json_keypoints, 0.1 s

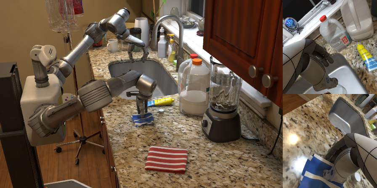R 523 -137 932, -1 -3 -100, 9 100 -3, 30, tips 15 27 134, 25 74 135, 6 74 135, -11 74 131. L 563 101 1133, 2 0 -100, -100 6 -2, 40, tips 14 -23 134, 25 -79 135, 6 -79 135, -11 -79 131. Camera 236 -1498 1730, 19 88 -44, 97 -22 -3
{"right": {"points": [523.4, -133.8, 1052.0, 520.4, -162.3, 932.8, 524.9, -112.2, 931.4], "thumb": [14.7, 27.2, 134.3], "index": [24.8, 73.5, 135.5], "middle": [6.5, 74.1, 135.4], "ring": [-11.2, 74.0, 131.3]}, "left": {"points": [560.7, 101.7, 1252.7, 532.6, 103.1, 1132.2, 593.0, 99.6, 1133.2], "thumb": [14.0, -22.5, 134.0], "index": [25.1, -79.2, 134.9], "middle": [6.2, -79.2, 135.0], "ring": [-11.2, -79.2, 131.3]}}

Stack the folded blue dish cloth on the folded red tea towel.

{"right": {"points": [522.8, -137.3, 1051.2, 520.2, -161.7, 931.8, 523.9, -119.6, 930.6], "thumb": [15.4, 30.4, 134.3], "index": [24.8, 68.5, 135.5], "middle": [6.5, 69.1, 135.4], "ring": [-11.2, 69.0, 131.3]}, "left": {"points": [560.9, 101.5, 1252.6, 532.7, 103.1, 1132.1, 593.3, 99.5, 1133.1], "thumb": [14.1, -22.0, 133.5], "index": [24.4, -80.0, 135.1], "middle": [6.9, -79.0, 134.6], "ring": [-11.1, -78.6, 131.8]}}
